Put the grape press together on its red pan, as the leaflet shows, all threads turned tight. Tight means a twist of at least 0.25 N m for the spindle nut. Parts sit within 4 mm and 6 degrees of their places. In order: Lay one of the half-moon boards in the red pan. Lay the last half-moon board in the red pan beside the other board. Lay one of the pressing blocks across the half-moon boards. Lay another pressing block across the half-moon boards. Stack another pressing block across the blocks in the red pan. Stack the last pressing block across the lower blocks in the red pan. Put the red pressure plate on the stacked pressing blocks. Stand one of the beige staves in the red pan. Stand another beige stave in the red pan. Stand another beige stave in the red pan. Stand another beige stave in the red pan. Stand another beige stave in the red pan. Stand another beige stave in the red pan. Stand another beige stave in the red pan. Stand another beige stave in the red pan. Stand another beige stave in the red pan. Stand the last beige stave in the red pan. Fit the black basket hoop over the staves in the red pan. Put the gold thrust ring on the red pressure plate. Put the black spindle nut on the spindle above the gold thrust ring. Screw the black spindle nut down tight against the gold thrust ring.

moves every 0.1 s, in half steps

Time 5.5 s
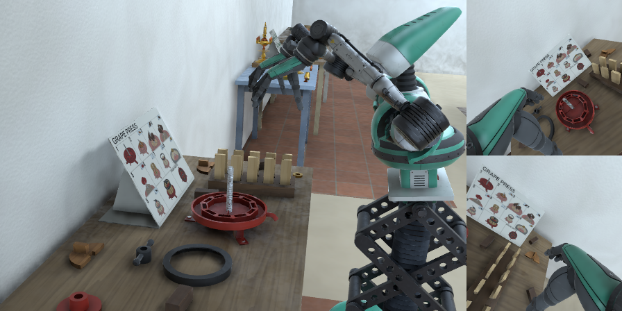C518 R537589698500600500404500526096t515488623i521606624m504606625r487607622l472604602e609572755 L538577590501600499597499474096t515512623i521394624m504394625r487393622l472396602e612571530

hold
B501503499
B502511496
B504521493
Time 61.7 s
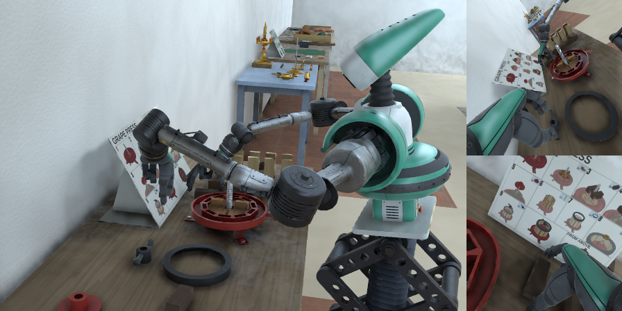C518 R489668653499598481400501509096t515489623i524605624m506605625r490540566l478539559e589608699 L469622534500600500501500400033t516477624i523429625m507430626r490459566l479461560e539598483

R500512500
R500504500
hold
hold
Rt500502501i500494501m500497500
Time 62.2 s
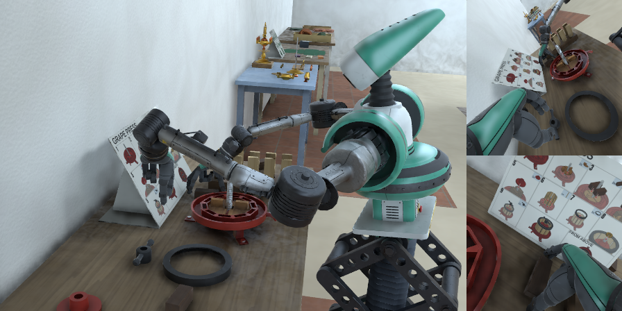C518 R489669653499598481400500509096t515489623i524605624m506605625r490540566l478539559e589608699 L469622534500600500501500400033t516477624i523429625m507430626r490459566l479461560e539598483

R500498500500498500500t500507501i500488501m500492500
Rt500512501i500485501m500488500
Rt500513501i500488500m500488500
Rt500506501i500499500m500488500
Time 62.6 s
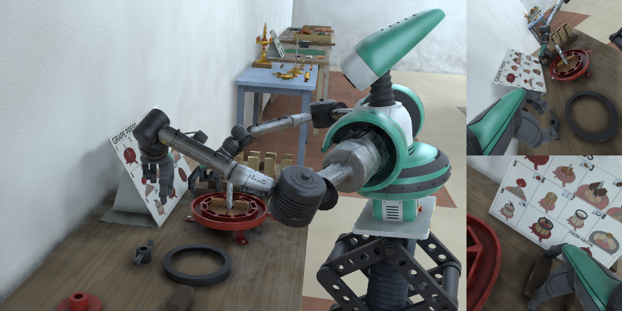C518 R489669653499598481400501508082t515496625i524593625m506594625r490540566l478539559e589608699 L469622534500600500501500400033t516477624i523429625m507430626r490459566l479461560e539598483

Rt500499500i499498500m501500500
Rt500504501i499494501m500498500r500500498l500501498
Rt500515503i499491501m500495500r500500497l501500497
Rt501518502i500491500m500493499l501501497
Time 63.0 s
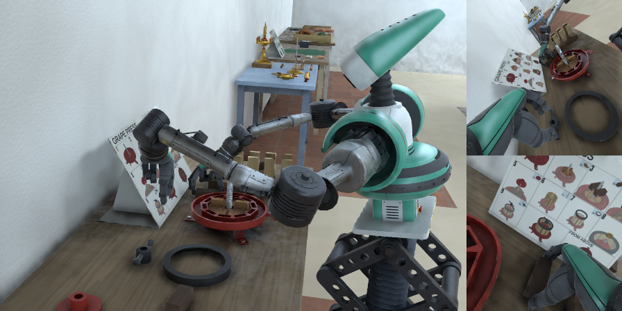C518 R489669653499598481400500508078t515498626i523590626m506591626r490540564l478539558e589608699 L469622534500600500501500400033t516477624i523429625m507430626r490459566l479461560e539598483

Rt501519501i500490500m500492499r500500497l501501498
Ri500489500r500500497l501501498
Rt500516501i499488500l500500498
R500494500t500515501m499491499r500500497l500500498
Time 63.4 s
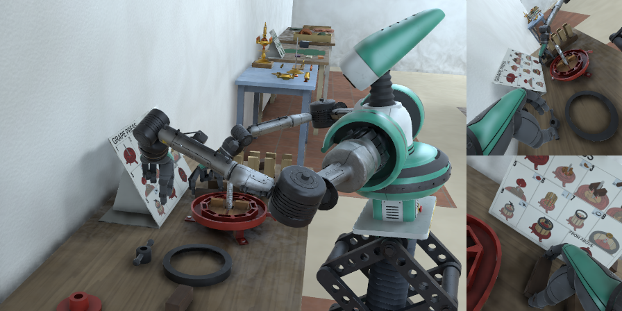C518 R489669653499598481400500508075t515501626i524590626m507591625r490540561l479540555e589608699 L469622534500600500501500400033t516477624i523429625m507430626r490459566l479461560e539598483

R503468497e501480504
R505436492500502500500r500501497l500501498
R513420478
R525422463499504498500
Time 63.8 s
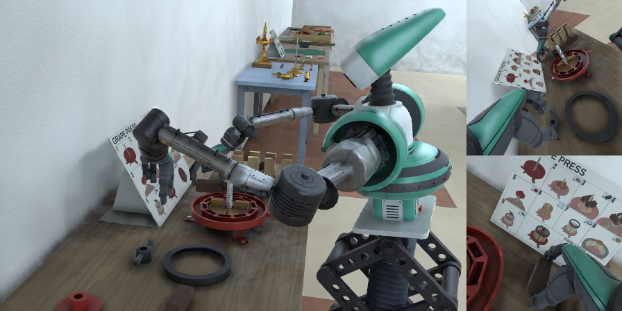C518 R490658651499598481400500509075t515500626i523590625m506590625r490541558l478541552e590603700 L469622534501600500501500400033t516477624i523429625m507430626r490459566l479461560e540598483

R535432445500504500500r500501499l500501498
R546448428500506500500e494474500
R555464412500506500500
R561478404499506498500r499501499
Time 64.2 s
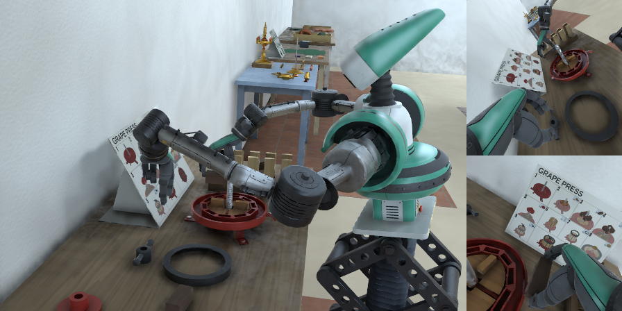C518 R499647636497598481401500514075t515500625i523590625m506590625r490542557l478542551e589599700 L469623534501600500501500400033t516477624i523429625m507430626r490459566l479461560e539598483

R557492405499506498500
R546506415500506500500
R531522438
R515530460499502498500e480508480
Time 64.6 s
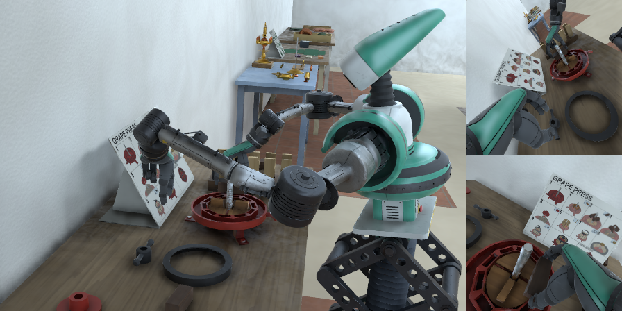C518 R509648619496598481402499518075t515499625i523590625m506590625r490543556l478542551e583600695 L469622534500600500501500400033t516477624i523429625m507430626r490459566l479461560e539598483

R506522481
hold
hold
hold
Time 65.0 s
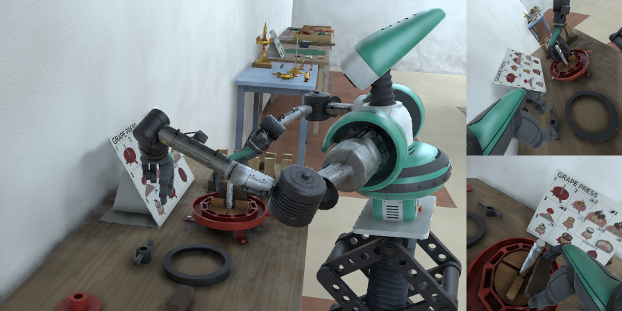C518 R510651616497598481402500518075t515499625i523590625m506590625r490543556l478542551e582601694 L469622534500600500501500400033t516477624i523429625m507430626r490459566l479461560e540598483

R499500496m500492500
R495502491499502503500
R495506491
R498510494
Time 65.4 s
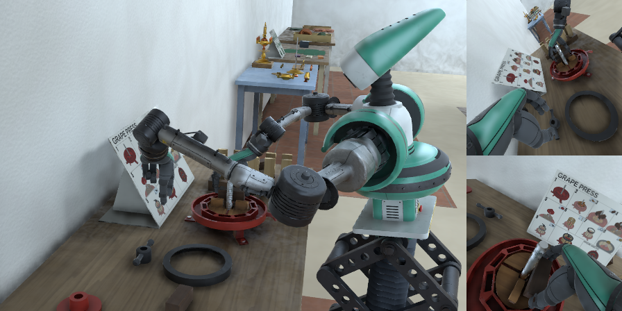C518 R509651615496598480402499519075t515499625i523590625m506590625r490543556l478542551e581602693 L469622534500600500501500400033t516477624i523429625m507430626r490459566l479461560e540598483

R499512496
R499514498
R500512500
R501510502
